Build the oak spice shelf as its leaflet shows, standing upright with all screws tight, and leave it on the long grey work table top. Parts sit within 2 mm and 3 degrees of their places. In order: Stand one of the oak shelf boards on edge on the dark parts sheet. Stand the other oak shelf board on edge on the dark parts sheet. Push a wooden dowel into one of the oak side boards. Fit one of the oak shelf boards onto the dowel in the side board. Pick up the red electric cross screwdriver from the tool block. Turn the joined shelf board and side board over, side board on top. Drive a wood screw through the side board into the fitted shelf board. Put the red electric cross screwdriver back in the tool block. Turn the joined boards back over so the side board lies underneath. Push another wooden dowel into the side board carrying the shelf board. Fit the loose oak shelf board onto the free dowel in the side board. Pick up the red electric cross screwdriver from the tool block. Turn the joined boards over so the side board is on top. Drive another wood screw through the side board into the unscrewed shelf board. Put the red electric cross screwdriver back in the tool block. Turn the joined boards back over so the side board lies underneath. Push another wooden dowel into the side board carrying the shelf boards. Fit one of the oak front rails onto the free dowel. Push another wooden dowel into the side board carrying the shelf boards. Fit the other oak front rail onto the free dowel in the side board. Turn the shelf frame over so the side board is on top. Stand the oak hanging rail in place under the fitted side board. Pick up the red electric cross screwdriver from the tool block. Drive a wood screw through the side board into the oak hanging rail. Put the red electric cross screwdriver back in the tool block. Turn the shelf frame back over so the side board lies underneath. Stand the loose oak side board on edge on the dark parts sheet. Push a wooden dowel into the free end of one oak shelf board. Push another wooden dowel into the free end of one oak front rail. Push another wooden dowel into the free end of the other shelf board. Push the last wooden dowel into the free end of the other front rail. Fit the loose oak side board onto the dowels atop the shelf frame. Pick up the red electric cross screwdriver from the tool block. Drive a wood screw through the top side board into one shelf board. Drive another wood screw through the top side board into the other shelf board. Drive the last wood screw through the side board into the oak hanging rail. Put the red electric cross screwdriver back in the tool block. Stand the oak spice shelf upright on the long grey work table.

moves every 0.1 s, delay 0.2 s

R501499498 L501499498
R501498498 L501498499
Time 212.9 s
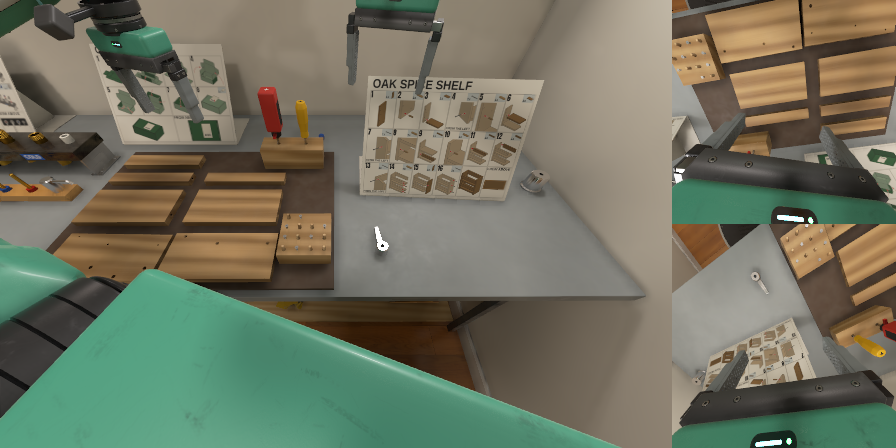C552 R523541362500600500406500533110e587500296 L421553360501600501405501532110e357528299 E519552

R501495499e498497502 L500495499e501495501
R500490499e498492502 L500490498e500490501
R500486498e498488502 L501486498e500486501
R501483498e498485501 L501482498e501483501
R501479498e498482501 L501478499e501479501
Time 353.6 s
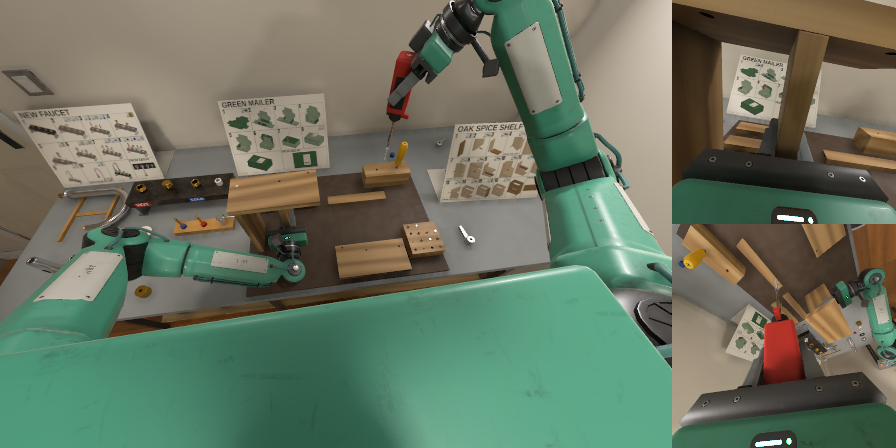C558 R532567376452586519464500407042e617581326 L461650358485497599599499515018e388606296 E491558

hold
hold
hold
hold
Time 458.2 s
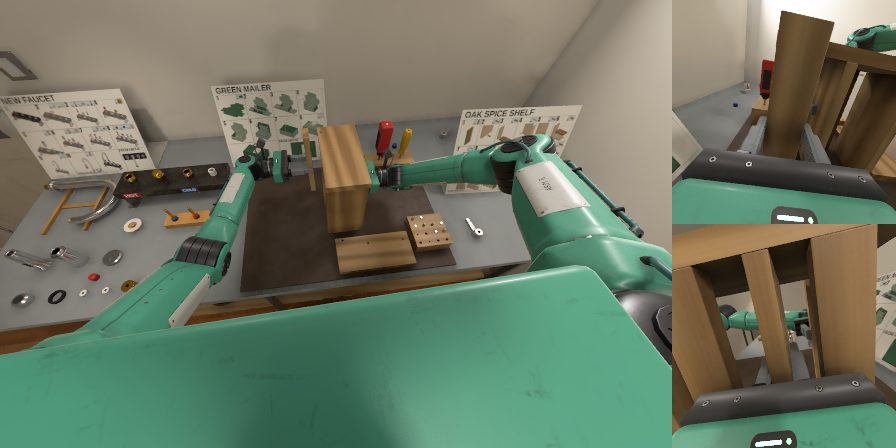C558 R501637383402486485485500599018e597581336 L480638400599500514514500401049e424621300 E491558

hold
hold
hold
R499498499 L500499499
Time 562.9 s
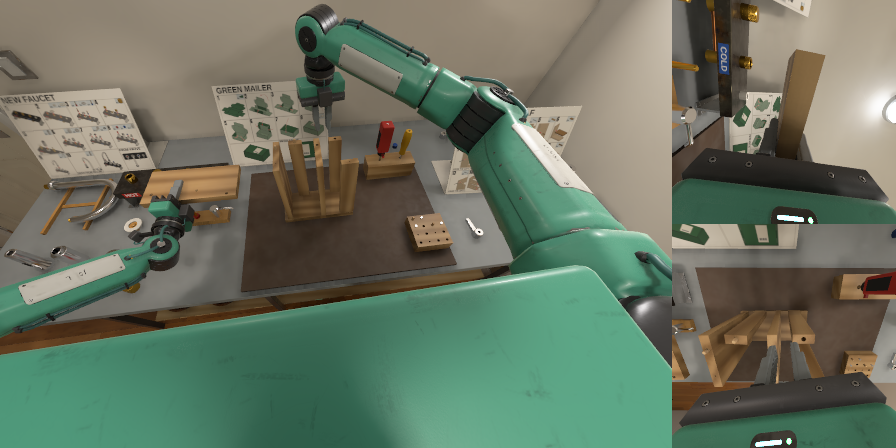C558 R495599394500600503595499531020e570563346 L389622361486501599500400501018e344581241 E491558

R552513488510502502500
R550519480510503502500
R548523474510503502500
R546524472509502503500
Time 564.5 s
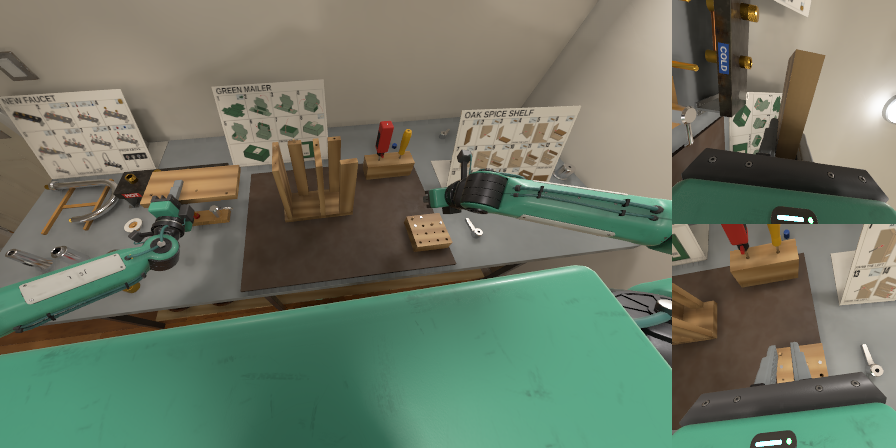C558 R575636357491581559599499516020e655568282 L389622361486500599500400500018e344581242 E491558

R515525473505501502500
R506520488
R501514497
R501509499
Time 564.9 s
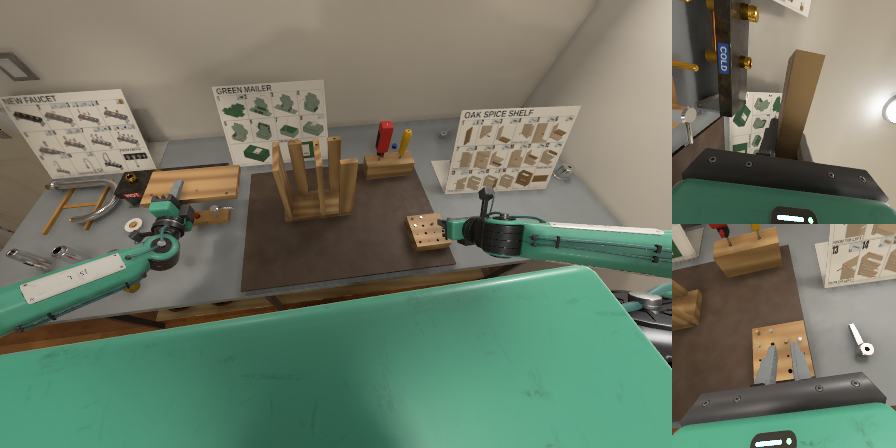C558 R585647345490574566599500514020e660559269 L389622361486500599500400500018e344581243 E491558

hold
R500500499
R500499499
hold
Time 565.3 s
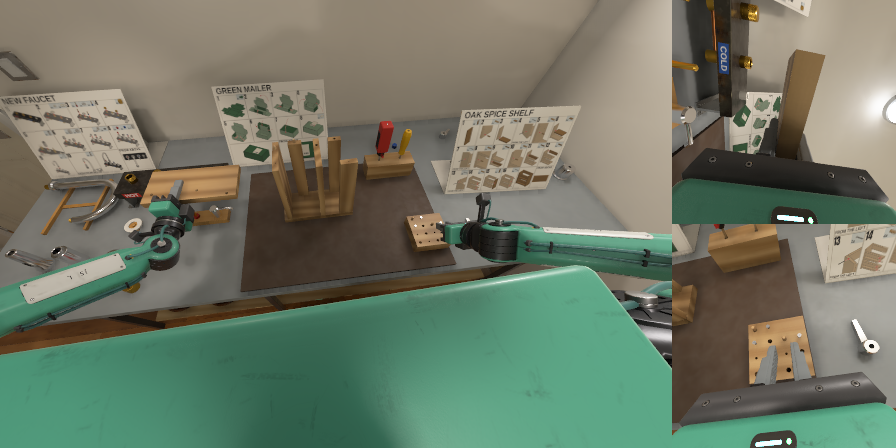C558 R585650345490574566599500514020e660561269 L389623361486500599500400501018e344581242 E491558

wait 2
R499499499
hold
R499500499
hold
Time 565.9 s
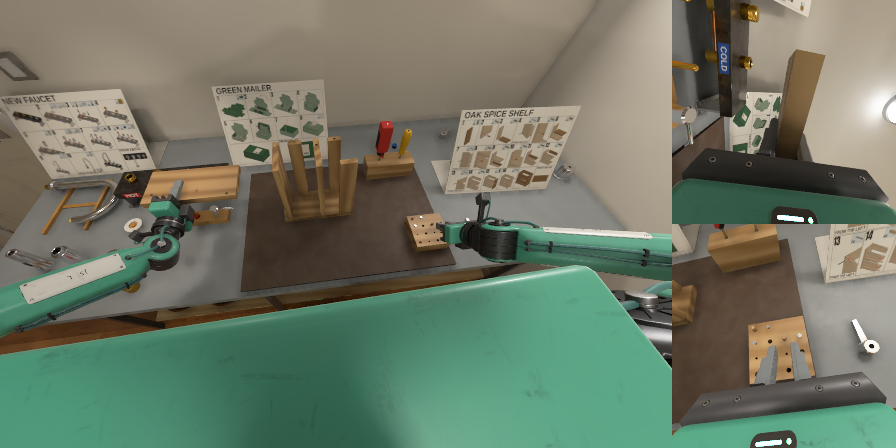C558 R585650345490574566599500514020e660561270 L389623361486500599500400501018e344581242 E491558

hold
R500499499
R500500501
R499502505
R499506510
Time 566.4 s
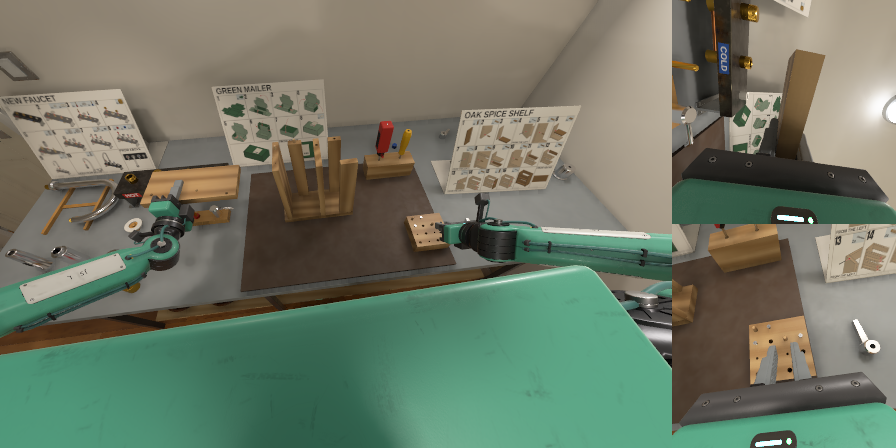C558 R585650345490575566599500514020e660562270 L389623361486500599500400501018e344581242 E491558

R498510515
R498512517
R498512516
R499512511
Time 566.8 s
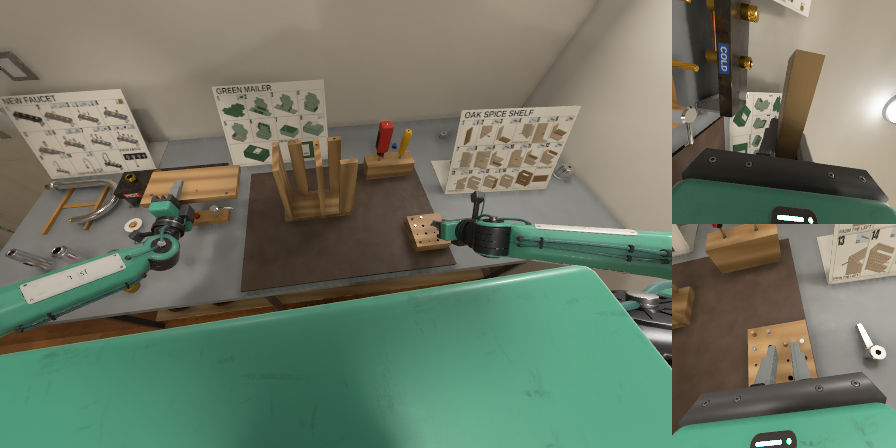C558 R584653349490574566599500514020e659565273 L389623361486500599500400501018e344581242 E491558

R499512505
R499510501
R500507499
R501504499
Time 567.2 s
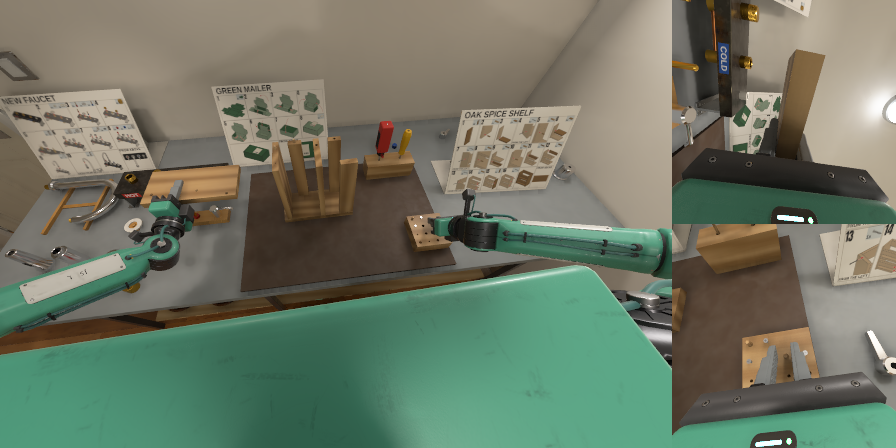C558 R583659355490575566599500514020e657571276 L389623361486500599500400501018e344581242 E491558

hold
hold
R500499499501501500480
hold
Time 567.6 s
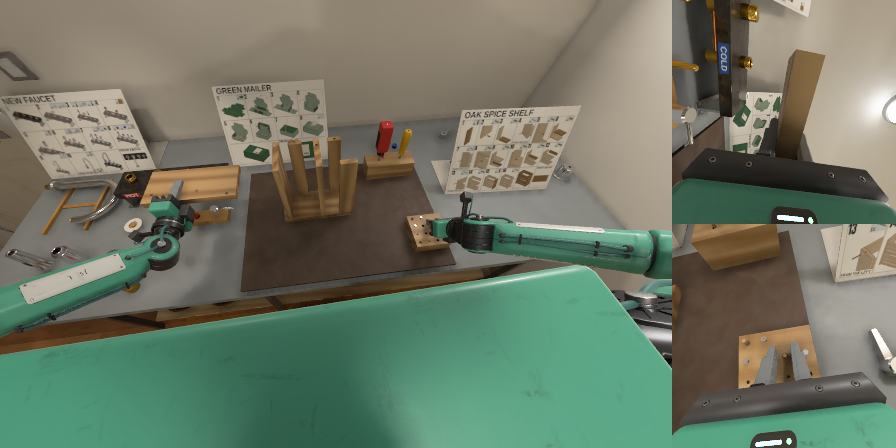C558 R583661355490575566599500514020e656572277 L389623361486500599500400501018e344581242 E491558

R500499499500500500500
hold
hold
hold
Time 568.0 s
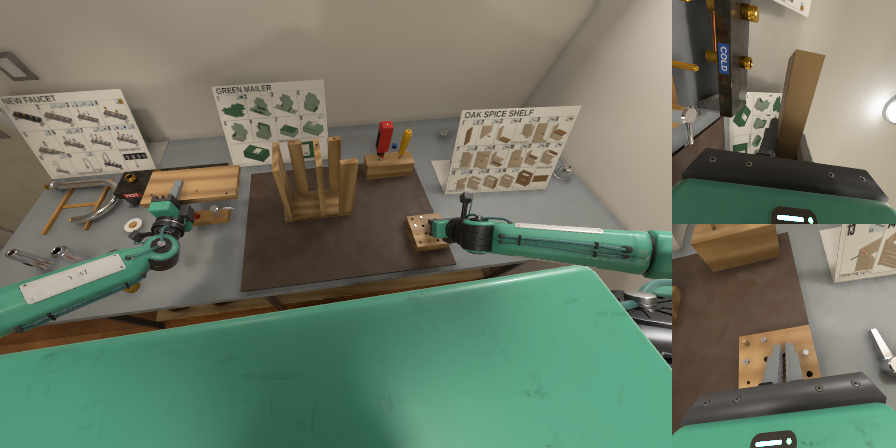C558 R583661355491574566599500514006e656572277 L389623361486500599500400501018e344581242 E491558

R500494499
R500489499
R500483499
R500479498
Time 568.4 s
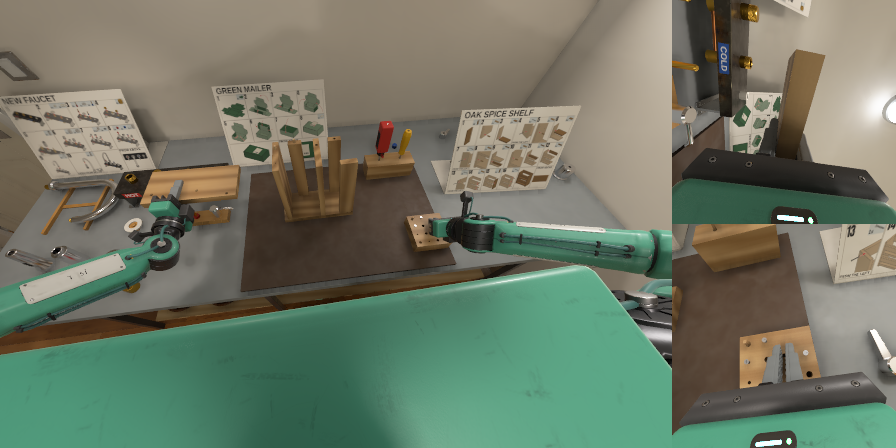C558 R583660355491574566599500514006e656572277 L389623361486500599500400501018e344581242 E491558

R501472498500499500500
R500465499
R500453500500498500500
R497445500500496500500
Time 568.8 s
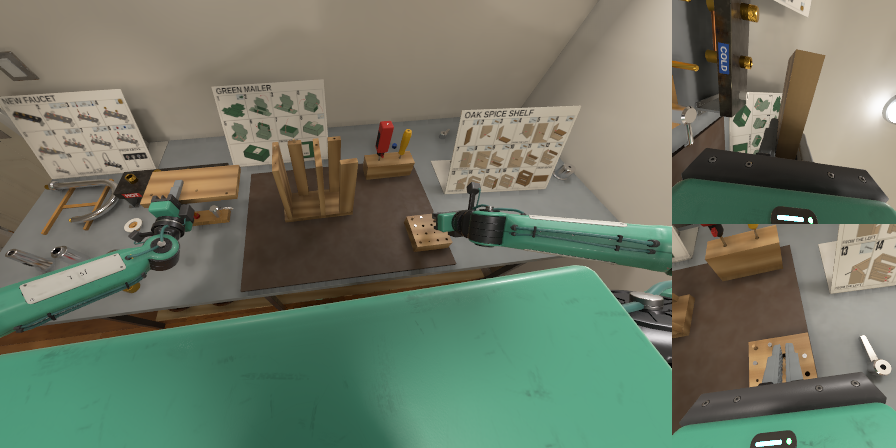C558 R583650355490574566599500514006e658567275 L389623361486500599500400500018e344581242 E491558

R489446501500495500500
R479452503500496500500
R466462506500496500500
R454471509500495500500e488524537
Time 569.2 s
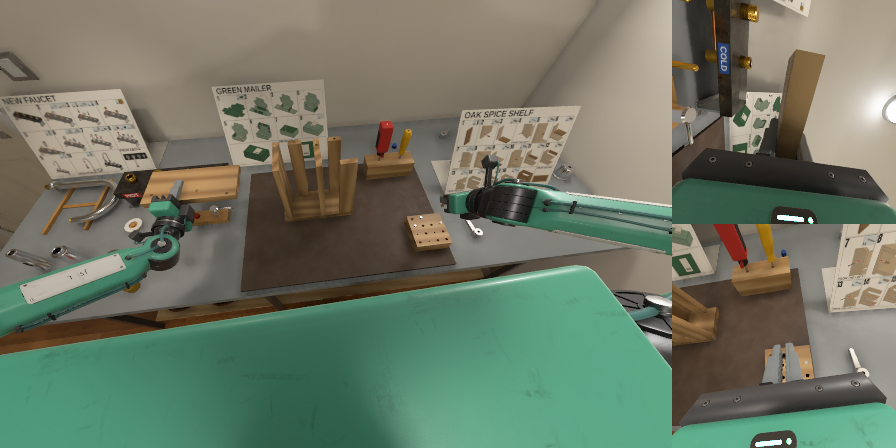C558 R580628356487575565598500520006e660558270 L389622361486500599500400500018e344581242 E491558

R446476511501495500500e481528550
R443478511501496500500e473530557
R443479511500496500500
R443479510500496500500
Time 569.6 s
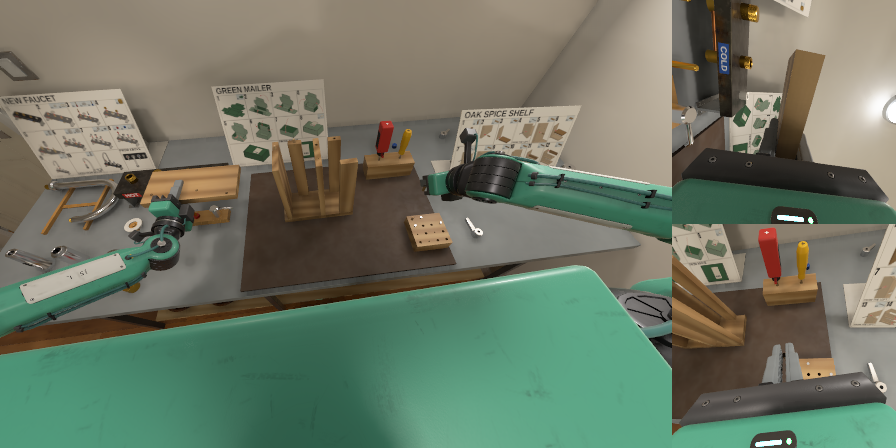C558 R560616360483574565597500526006e655565283 L389622361486501599500400501018e344581242 E491558

R442478510501496500500
R442478510501496500500
R443479511500496501500
R443479511500496501500
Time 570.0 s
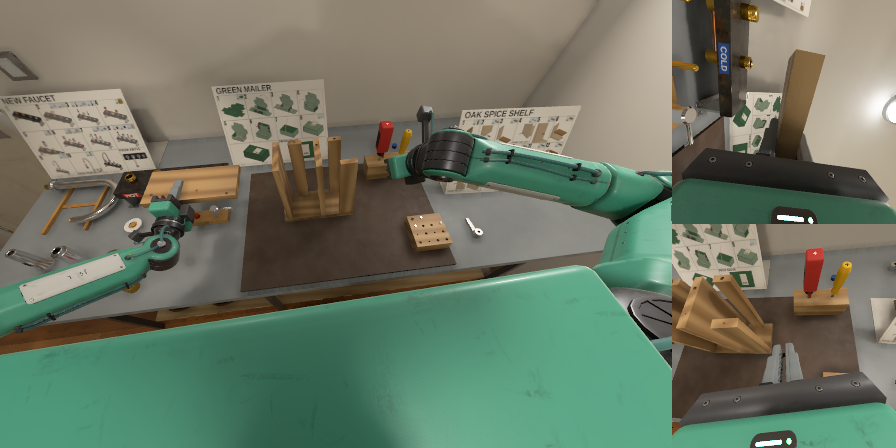C558 R535607364479574563595500532006e639576307 L389622361486500599500400501018e344581242 E491558

R443479510501495500500
R443479510501496500500
R444480510500497500500
R449484510
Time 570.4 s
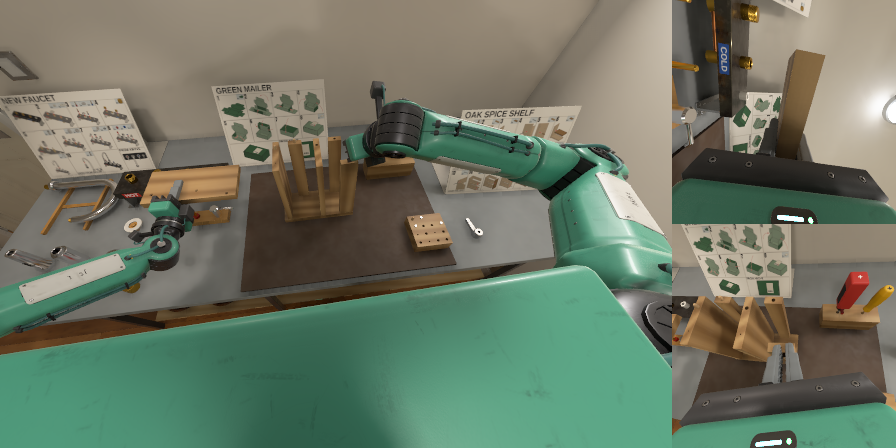C558 R510598369475574562593500538006e617579327 L389623361486501599500400501018e344581242 E491558

R466498514501499501500
R483511517
R495513515
R499508511
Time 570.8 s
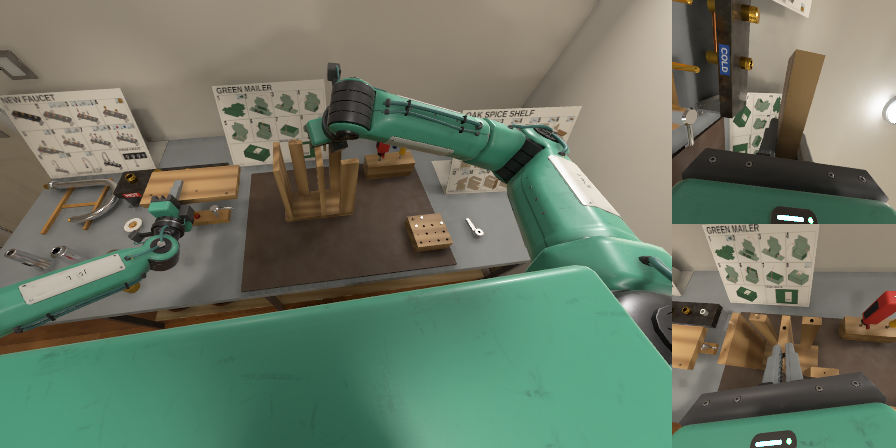C558 R492595375474574561592500540006e597577338 L389623361486501599500400501018e345581242 E491558

R500503505500500500500
hold
R501499499
hold
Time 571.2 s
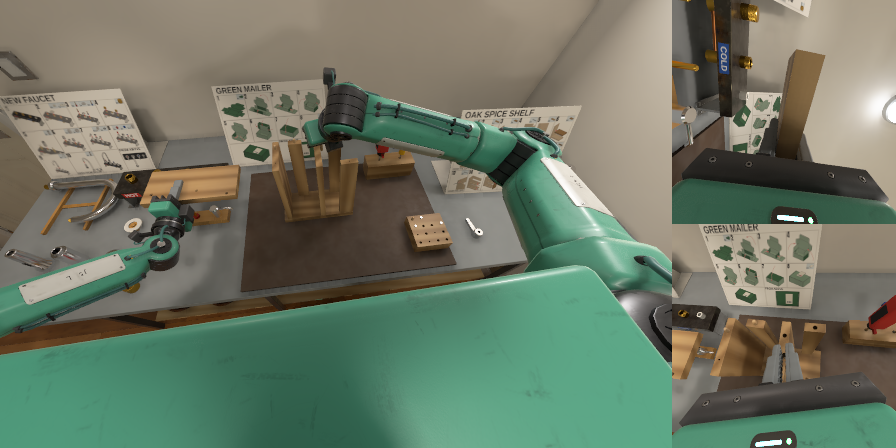C558 R490598379473574562592500540006e595579338 L389622361486500599500400500018e344581242 E491558

hold
hold
R502499499
R503499498
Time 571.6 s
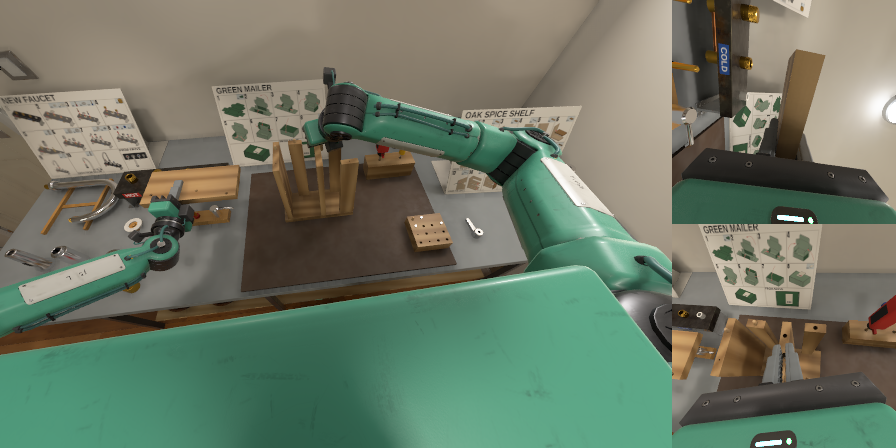C558 R490598380473574562592500540006e595579339 L389623361486500599500400501018e344581242 E491558

hold
hold
hold
R499499503
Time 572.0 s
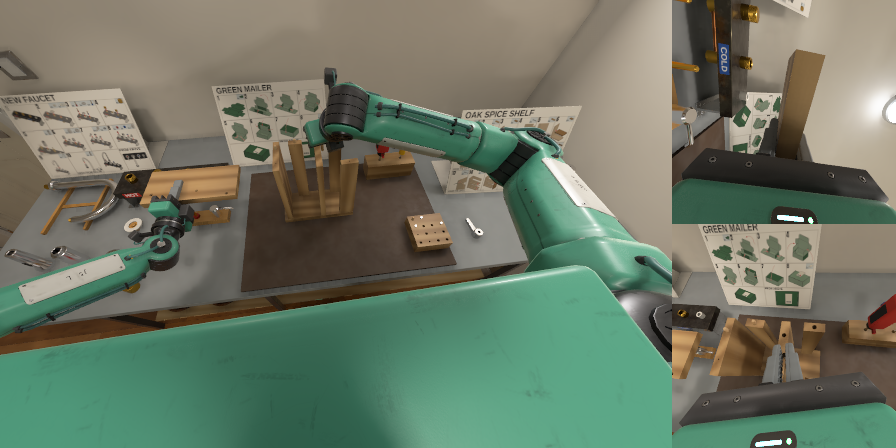C558 R491598379473574562592500540006e595579338 L389623361486500599500400500018e344581242 E491558

R497500508
R495500514
R494501517
R494501517
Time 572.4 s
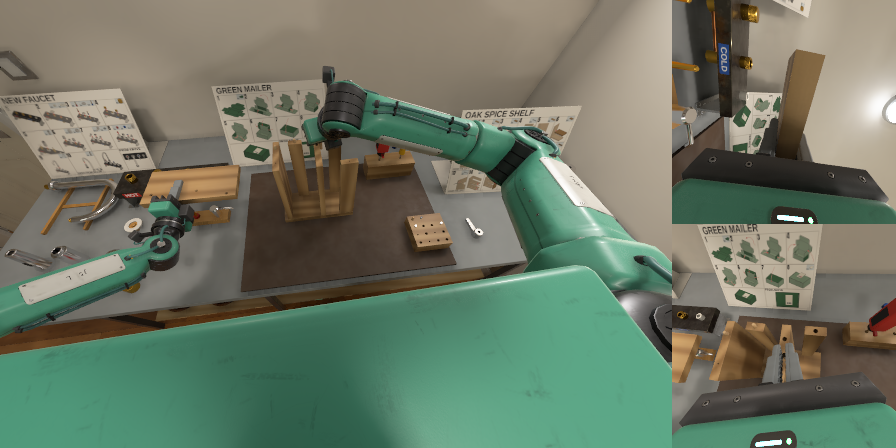C558 R489599382473574562592500540006e594579339 L389623361486500599500400500018e344581242 E491558

R495502515
R498504509
R500506503
R501507499
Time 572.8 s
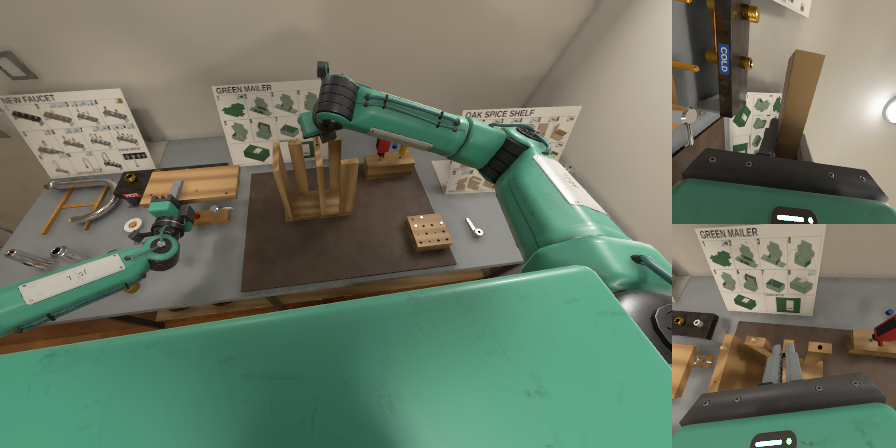C558 R487600389474574561592500540006e591579340 L389623361486501599500400501018e344581241 E491558

R501507499
R502506499
R502505499
hold
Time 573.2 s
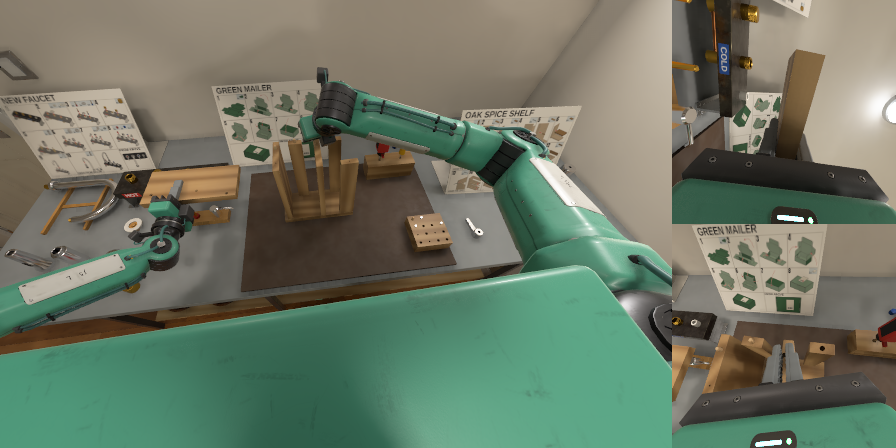C558 R486603390473574562592500540006e591580340 L389622361486500599500400500018e344581242 E491558

hold
hold
hold
hold
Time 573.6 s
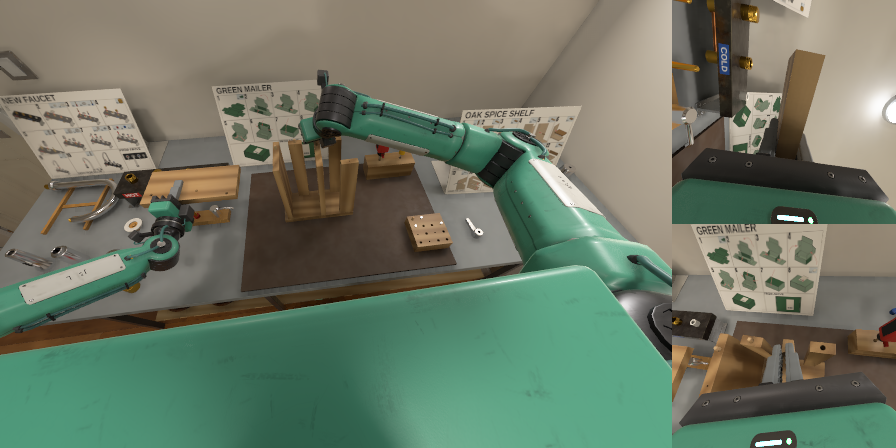C558 R486604390473574562592500540006e591581339 L389623361486500599500400500018e344581242 E491558

R502500498499500500510
R502500499499500500508
hold
hold
hold
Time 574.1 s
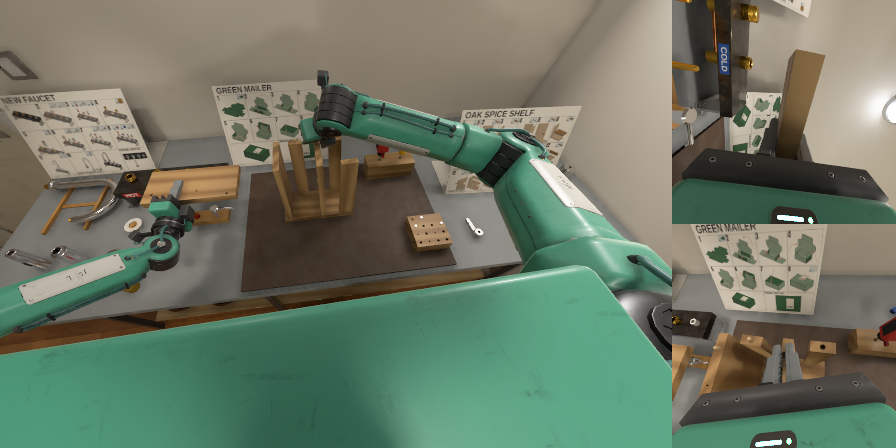C558 R486604390473574561592500540006e591581339 L389623361486500599500400500018e344581242 E491558

hold
R501499499
hold
R501498498
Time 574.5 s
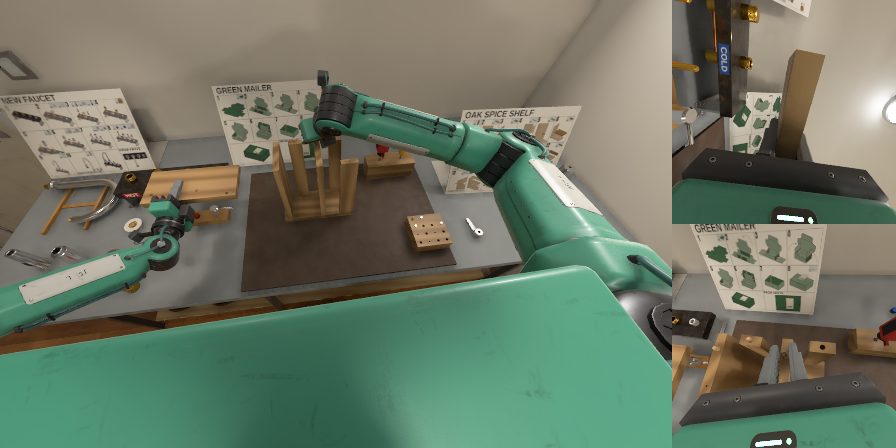C558 R486604390473575561592500540014e591581339 L389623361486501599500400501018e344581242 E491558

R502494498
R502491499
R502487499498500499500
R502487498493501497500
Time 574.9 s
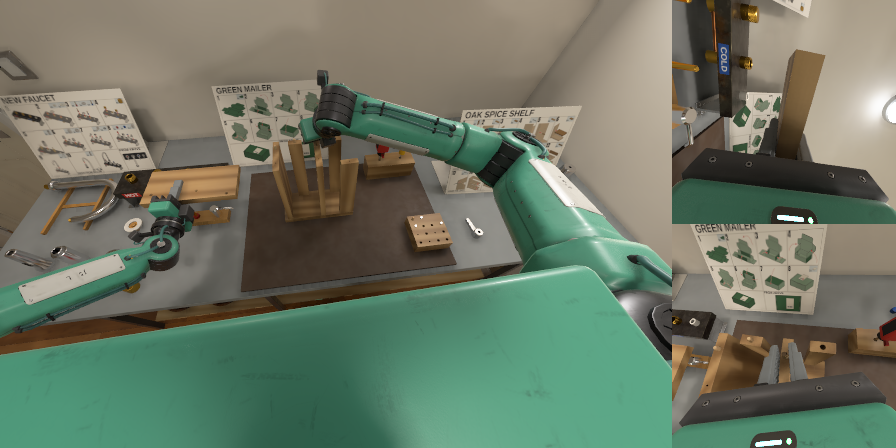C558 R486604390473574561592500540014e591581339 L389622361486500599500400500018e344581242 E491558

R502492498484502494500
R502497498476503491500
R502500498471504489500
R502501496469503488486
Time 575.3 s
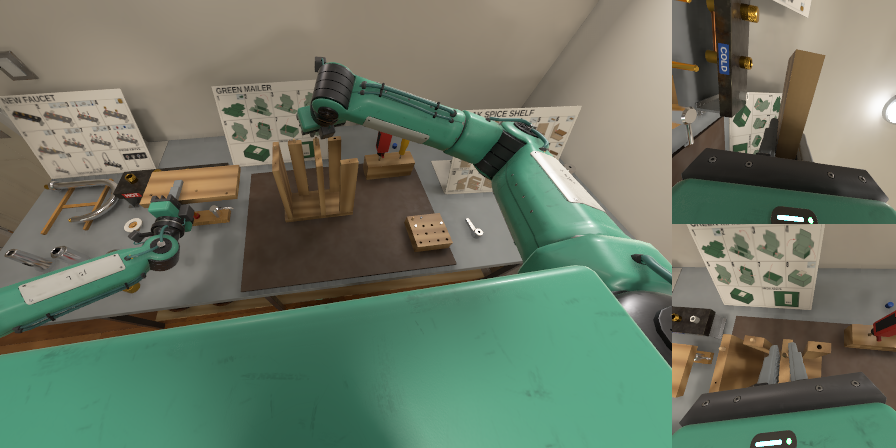C558 R486600390478582552592500538014e587576342 L389622361486500599500400500018e344581242 E491558

R502501495471503489500
R502501495474503491500e465486506
R503504496483502494500e478487504
R503508497492501497500e489493502
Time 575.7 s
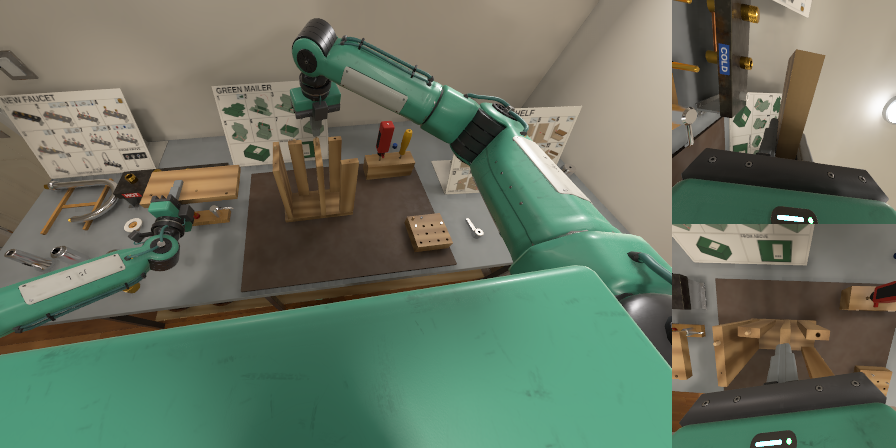C558 R487600389495599513594501534000e573570345 L389623361486501599500400501018e344581241 E491558

R503510498e494500501
R502510498
R502513498
R502514499500500499500
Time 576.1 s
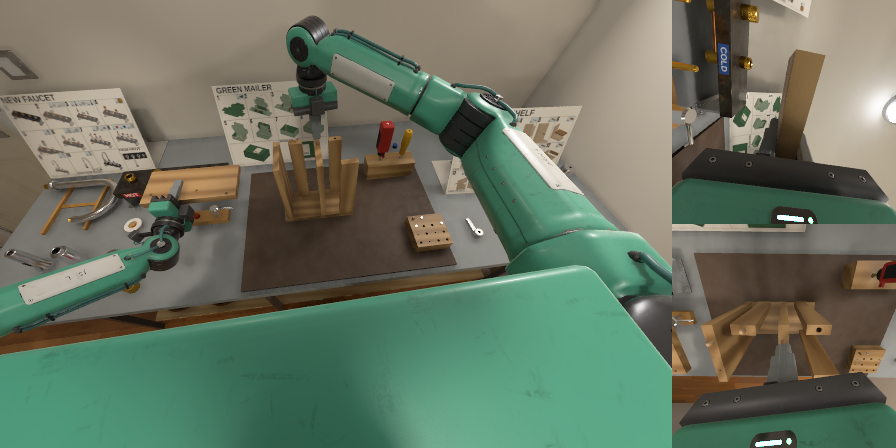C558 R487603388500600496595501531000e568566346 L389622361486500599500400500018e344581241 E491558

R501515499
R501517500
R502517500
R502518500
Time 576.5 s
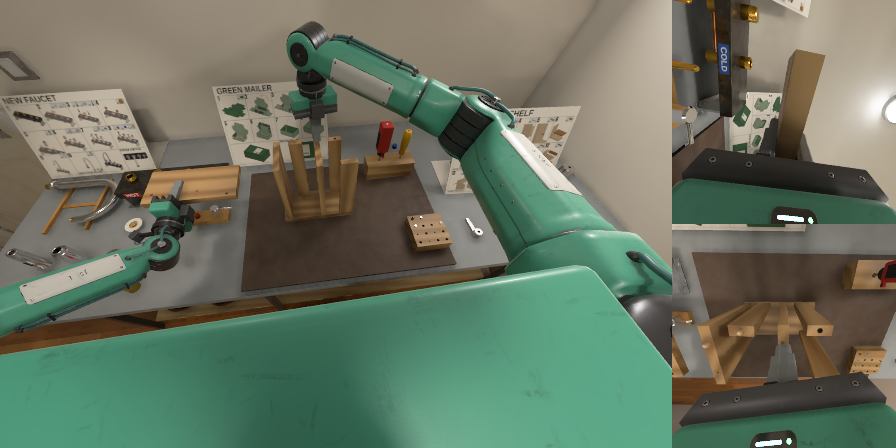C558 R487604388501600497595500532000e567567347 L389623361486500599500400500018e344581242 E491558

R502519500
R502520499
R503520499
hold
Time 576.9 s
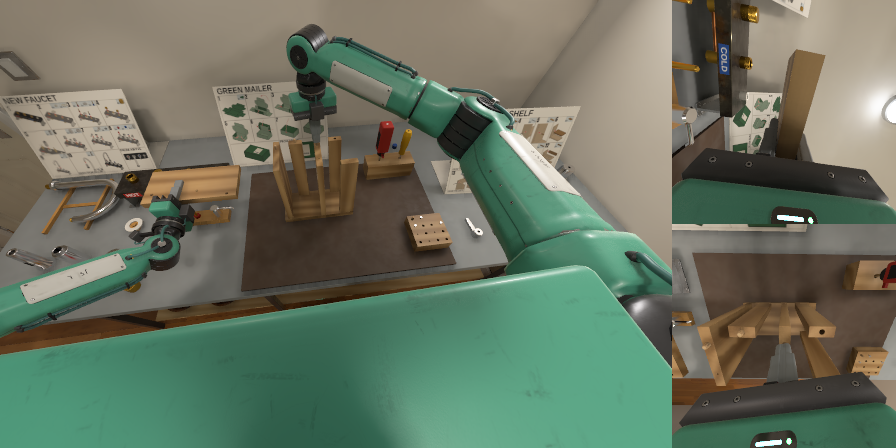C558 R487605389501600497595500532000e567568347 L389623362486500599500400500018e344581243 E491558

R503519500
hold
hold
hold
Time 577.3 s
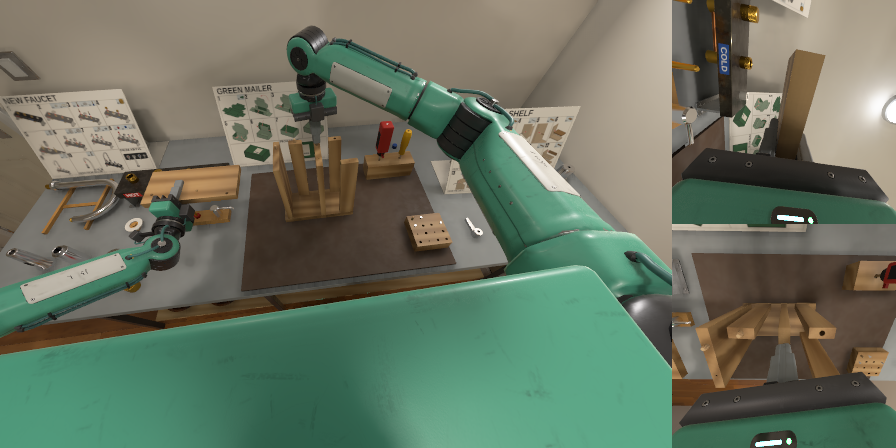C558 R487606389500600497595500532000e567568347 L389623362486500599500400500018e344581243 E491558

hold
hold
hold
hold
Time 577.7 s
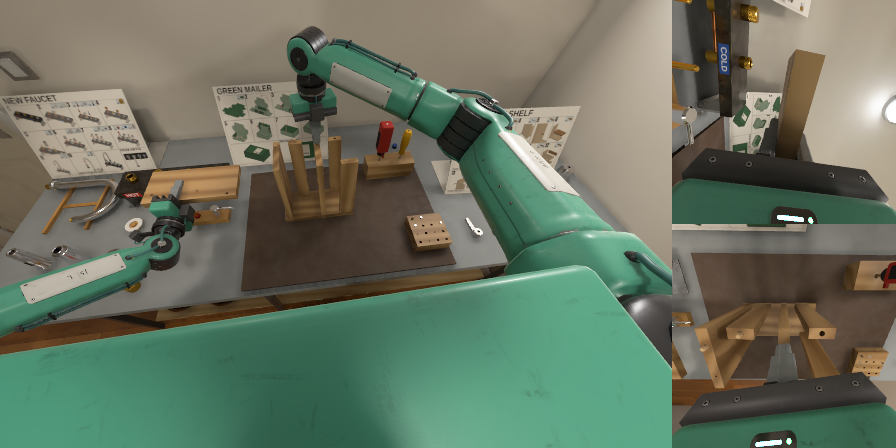C558 R487606389501600497595500532000e567568347 L389622362486500599500400500018e344581243 E491558

hold
hold
R503512500
R503506500
